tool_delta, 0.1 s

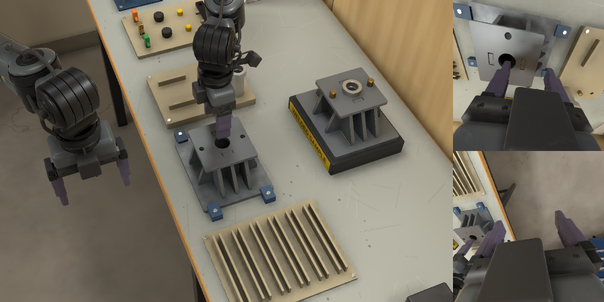R -224 824 593, 0 100 0, -93 0 -37, 94. L -25 963 861, 0 100 -1, -35 1 94, 64. Base. Camera 1070, 0 78 63, 100 1 0

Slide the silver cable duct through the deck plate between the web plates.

R500500500 L481528485499500510497
